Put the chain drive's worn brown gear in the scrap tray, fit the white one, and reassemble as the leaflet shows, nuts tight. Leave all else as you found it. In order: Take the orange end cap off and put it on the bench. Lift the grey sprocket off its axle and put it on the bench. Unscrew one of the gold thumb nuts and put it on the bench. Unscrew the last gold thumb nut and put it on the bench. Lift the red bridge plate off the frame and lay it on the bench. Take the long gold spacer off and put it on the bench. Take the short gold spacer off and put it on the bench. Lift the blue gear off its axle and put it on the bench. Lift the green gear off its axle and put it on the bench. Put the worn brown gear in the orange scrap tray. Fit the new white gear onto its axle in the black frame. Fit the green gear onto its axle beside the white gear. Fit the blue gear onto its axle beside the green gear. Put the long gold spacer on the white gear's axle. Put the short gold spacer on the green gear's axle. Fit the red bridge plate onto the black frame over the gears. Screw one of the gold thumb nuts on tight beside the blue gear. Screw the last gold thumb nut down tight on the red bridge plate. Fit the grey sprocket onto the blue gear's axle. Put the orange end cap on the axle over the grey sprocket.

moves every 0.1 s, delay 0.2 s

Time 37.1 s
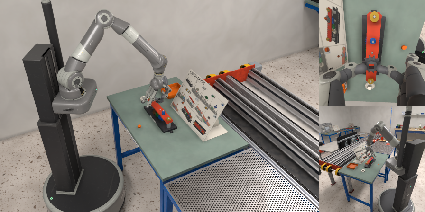C537 R500800664500600500411500453024t500475658i530602674m500522661r470602674e424670679

R456526514
R456525512
R456525511
R455525511
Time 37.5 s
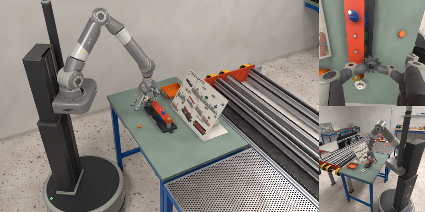C537 R482812671501600500411500454024t500475658i530602674m500522661r470602674e417669683

R455525511
R456525511
R458524510
R463521509
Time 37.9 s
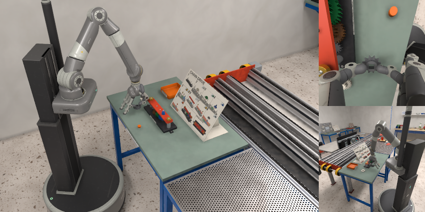C537 R462823676501600500411500454024t500475658i530602674m500522661r470602674e413668686

R474517506
R486512503
R495506501
hold
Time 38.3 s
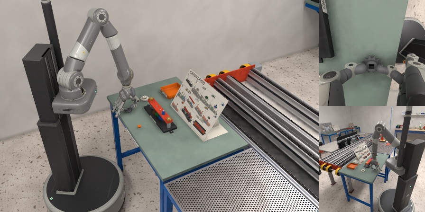C537 R448832680501600499411500454024t500475658i530602674m500522661r470602674e414670687

hold
Rt500503498i500503498m500495497r500503498
Rt500499500i500501500m500499500r500501500
Rt500498500m500502500
Rt500497500m500503500r500501499
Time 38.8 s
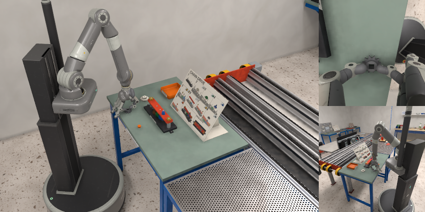C537 R447833680500600500411500454024t500475658i530601674m500522660r470601674e416670687

R500500500t500496500i500502499m500506500r500502499
Ri500512492r500512492
Rt500498500r500513491
Ri500515489r500516488
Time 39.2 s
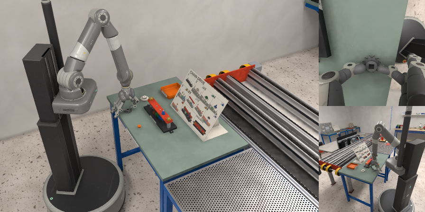C537 R448833680500600500411500454031t500472658i530604673m500525661r470604673e416670687

R500497500i500509493
R500492500
R500489500i500506495r500505495
R500489500t500501500i500506494r500504496
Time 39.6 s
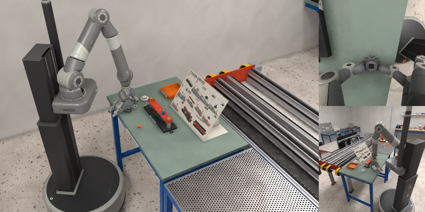C537 R448832680500600500411500454034t500470658i530618663m500527661r470619662e415670687

R500493500i500505495r500504496
R500497500r500505496
Ri500503497
Ri500503497r500505496
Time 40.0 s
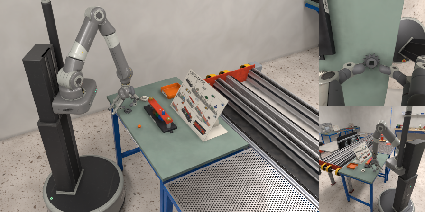C537 R448828680500600500411500453034t500471658i530620661m500527661r470620661e411667686

Ri500503497r500502498
Rt500497503i500503497m500502502
Rt500485512i500503497m500515512
Rt500464520i500506495m500538519r500502498
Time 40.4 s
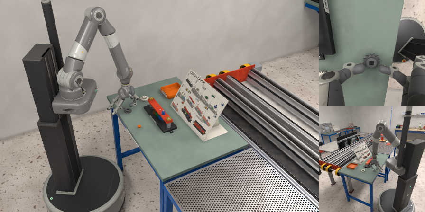C537 R447828680500600500411500453033t500471658i530618663m500527661r470624658e410667687

Rt500445516i500507494m500549516
Rt500452507m500542506r500503497
Ri500505496m500528498
Rt500486496
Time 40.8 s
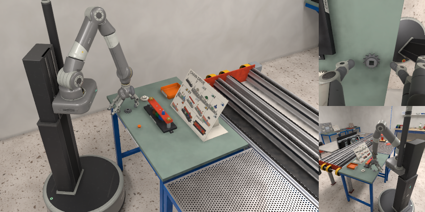C537 R448828680500600500411500453119t500429680i530621660m500571681r470623659e411667687

Rt500495498
hold
R500497500
R500491500
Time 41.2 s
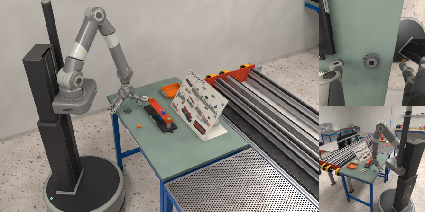C537 R448828680500600500411500453152t500409676i530625657m500590678r470622659e411667687

R502485500
R504480501
R509477502
R512477502
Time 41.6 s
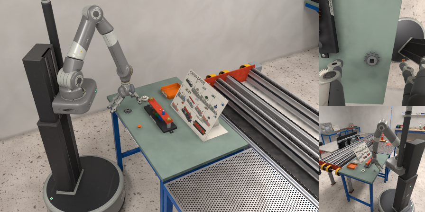C537 R448823680500600500411500453152t500407676i530625657m500590678r470622659e407665686

R514480503t500508500m500491500r500502498
R514484503500502500500t500512500m500488500
R514488503500504500500t500511500m500488500
R513491503500507500500t500509499m500489499r500503497
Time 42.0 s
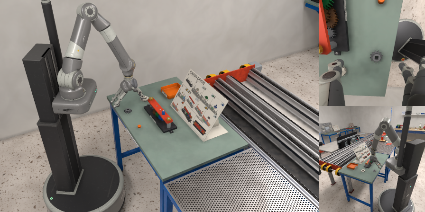C537 R453814681500600500411500454150t500412677i530625657m500585678r470622660e400661684

R513492503500509500500t500508500m500489500
R513492503500510500500t500507500m500488500
R514492503500510500500t500507499m500488500
R515492503500510500500t500507499m500488500
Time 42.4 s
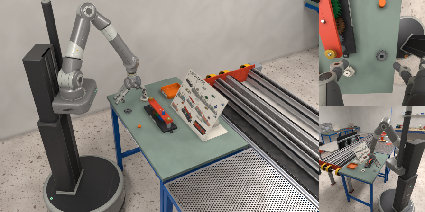C537 R459809683500600500407500464123t500424676i530625657m500570678r470621661e399662685

R517493503500510500500t500508499m500488500
R518494503500510500500t500508500m500488500e505505504
R518494504500510500500t500509500m500488500
R519493504500510500500t500510500m500488500
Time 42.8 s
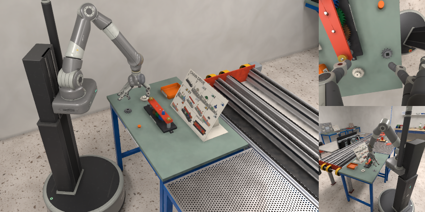C537 R466806684500600500402500480100t500432676i530625657m500555678r470621661e399664688

R520494504500510500500t500510500m500488500
R521495504500510500500t500510500m500488500
R520496504500509499500t500510500m500488500
R519497504500509499500t500510500m500489500
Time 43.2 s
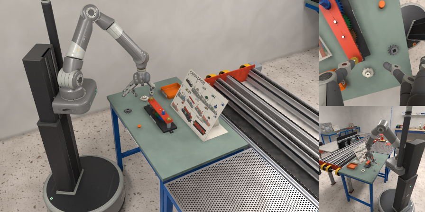C537 R475803686500600500400500495076t500442676i530625657m500541678r470621661e402667690

R517498504500510500500t500512500m500495500
R515500503500510500500t500512500m500496500e504515515
R514502503500507500500t500512500e503517517
R513505503500504499500t500512500
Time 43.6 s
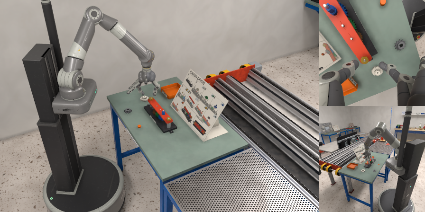C537 R483802688500600500401500510053t500454676i530625657m500530678r470621661e405671694

R511507502t500501500m500498500
R506508501t500502499i500497502m500494498r500503498
R502507500501500500500t500504500i500499500m500500501r500504496
Ri500501499m500501500
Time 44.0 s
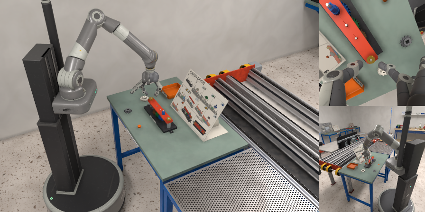C537 R488805689500600500401500516042t500463676i530625657m500528678r470621661e408678700

Rm500503501
Rt500501500m500500499
Rt500503499i500497503m500493498r500498502
R500504500i500499501m500498499r500500501
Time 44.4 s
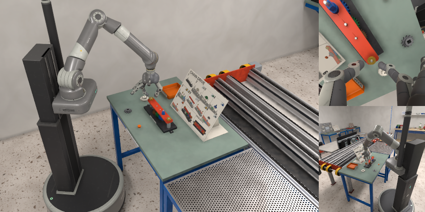C537 R488806689500600500401500516037t500467676i530625656m500528678r470624657e409679700

R500510500t500506498i500496504m500493498r500496503
R500514500t500501500i500501499m500504501r500501499
R500515500t500500501r500502498
R500512499r500505496
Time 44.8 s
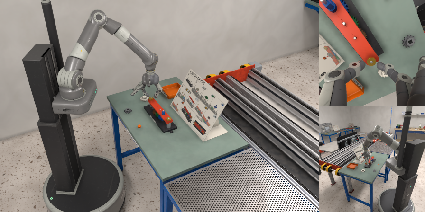C537 R488809689500600500401500516029t500471675i530623658m500522676r470621660e410680700

Ri500504497m500503501r500505496
hold
Ri500503497r500501499
Rt500505500i500501499m500495500
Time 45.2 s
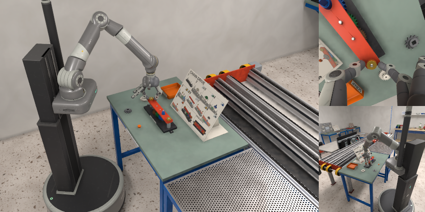C537 R488813689500600500401500516035t500470676i530623658m500527678r470624657e412682702

hold
Rt500505500m500495500
Rt500505500m500495500
Rt500499500m500495500
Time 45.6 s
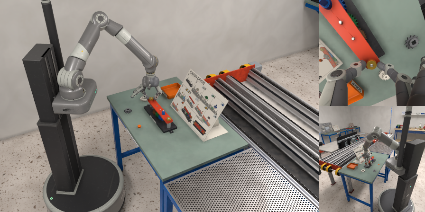C537 R488813689500600500401500516027t500473676i530625657m500524678r470623658e412682701

Rt500505498i500498502m500493497r500500499
Rt500510496i500493506m500485494r500497503
Rt500515494i500493506m500479491r500493506
R500500500i500492506r500492506
Rt500514495i500492506r500491507
Ri500492506r500493505
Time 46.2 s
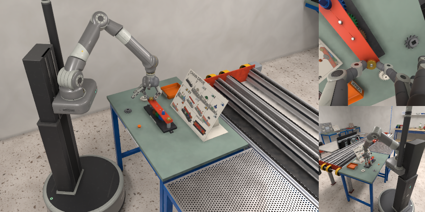C537 R488813689500600500401500516023t500475675i530620661m500521677r470619662e412682702

Ri500492505r500493504
Ri500492505r500496502
R500499500500487500500i500492505r500495503
R500499500500463500500i500492505r500493504
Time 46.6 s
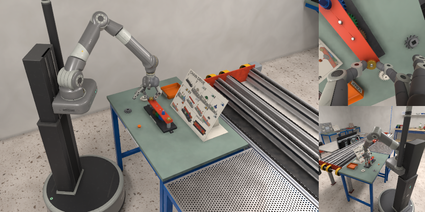C537 R488813689500600500401500516023t500475675i530611668m500521677r470609669e412682702

R500499500500448500500i500492505r500493504
R500499499500443500500
R500499500500442500500r500496502
R500499500500442500500
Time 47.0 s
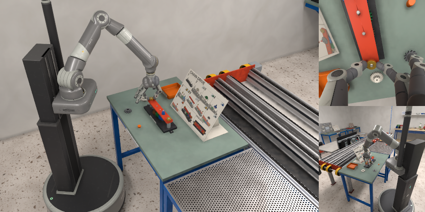C537 R488813689500600500405500469023t500475675i530601674m500521677r470602673e415678696

R500499500500443500500
R500499500501443500500i500501499r500498501
R500499499501443500500
R500499499500443500500
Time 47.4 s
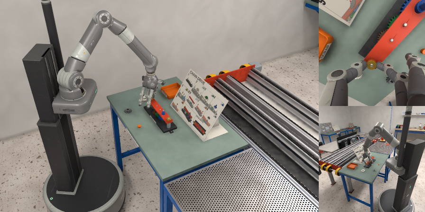C537 R489813689500600500464500407023t500475675i530598676m500521677r470598675e420672686

R500499500500443500500i500498501r500498500
R500499500500443500500
R500499500500443501500
R500499500500443501500r500499500
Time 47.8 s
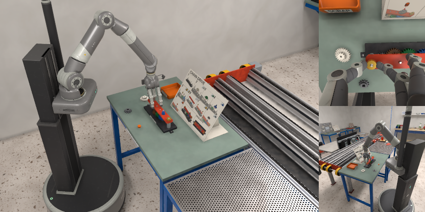C537 R489813689500600500549500413023t500475675i530599675m500521677r470597676e425669676

R500499500501443500500
R500499499501443500500
R500499500500443500500
R500500500500443501500
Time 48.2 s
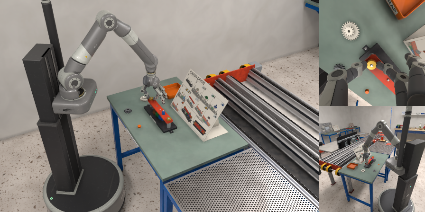C537 R489813689500600500599500483023t500475675i530597676m500521677r470595676e429668667

R500499499500443501500
R500499499500443500500
R499500500500443500500
R499499500500443500500
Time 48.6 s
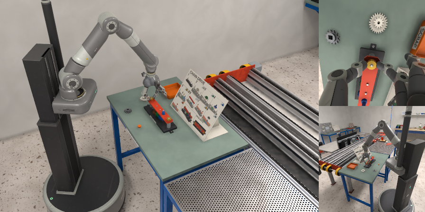C537 R489813689500600500576500565023t500475675i530597676m500521677r470594676e434667658

R500499499500443500500
R500499500500442500500
R500499500500443500500
R500500499500445500500
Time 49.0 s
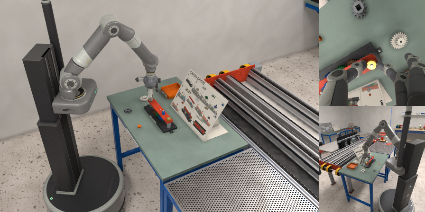C537 R488813689500600500498500600023t500475675i530597676m500521677r470594676e437668650

R500500500500446500500
R500499500500446500500
R500499500500445500500t500508498m500487496
R500500500500445500500t500501500m500498500
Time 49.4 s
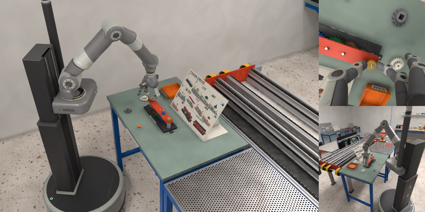C537 R488813689500600500423500563023t500475675i530597676m500521677r470594676e441670642

R500499500500453500500t500499500m500501500
R500500500500474500500t500498500m500502500
R499500500500492500500t500497499m500503499
hold
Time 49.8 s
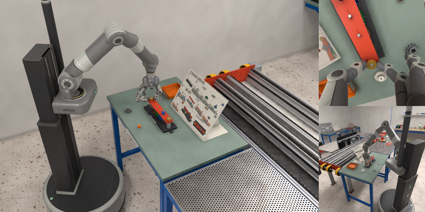C537 R488812689500600500401500489026t500474676i530597676m500523678r470594676e444673635

Rt500498500i500502499m500503500r500502499
R500500499500507500500m500502500
R500500500500528500500i500514492r500514493e495495512
R500500500500547500500i500520488m500501500r500517491
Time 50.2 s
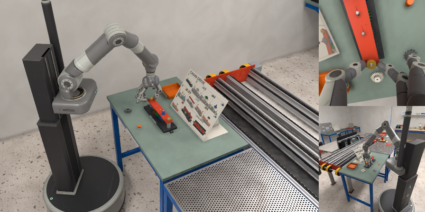C537 R488812689500600500402500481031t500471675i530597676m500526677r470595676e445673634

R500500501500554500500i500520486m500501501r500520488
R500500500500555500500t500499501r500517488
R500499500500555500500i500505496r500512491
R500500500500555500500t500499500i500506495r500507494
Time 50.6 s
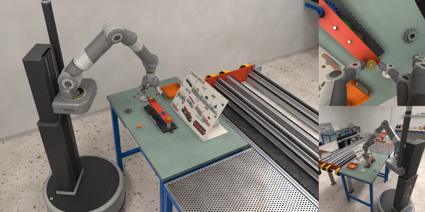C537 R488813689500600500409500540033t500471675i530616664m500527678r470611667e442671640

R500500500500556500500i500505496
R500500500500557500500i500505496r500502498
R500500500500557500500i500505496
R501499500500557500500i500504496
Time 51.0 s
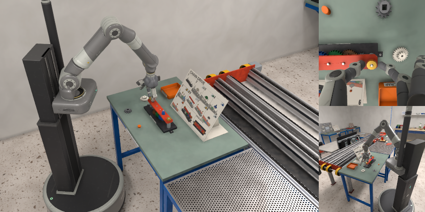C537 R488813689500600500471500596035t500470676i530620662m500528678r470623658e438669647

R501499500500557500500
R500500500500557500500
R500500500500557500500
R500500499500557500500
